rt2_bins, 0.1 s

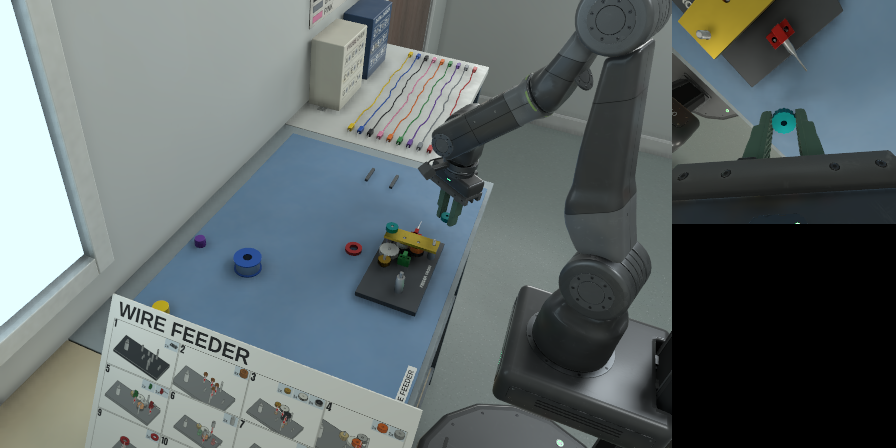R 362 -170 912, 0 0 -100, 84 -55 0, 24. Base. Camera 253 843 1688, 26 -72 -64, -92 -39 7

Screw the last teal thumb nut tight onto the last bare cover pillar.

0 128 134 132 128 128 160 221 128 128 128
